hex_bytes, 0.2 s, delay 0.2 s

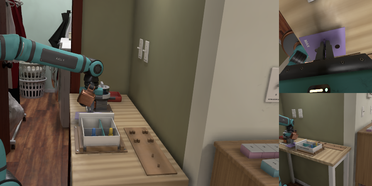R -206 462 1339, 0 100 0, 99 0 17, 5. Camera 500, 2 25 97, 100 -9 0

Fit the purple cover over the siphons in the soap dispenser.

6198406D37EA7F27E1FFF
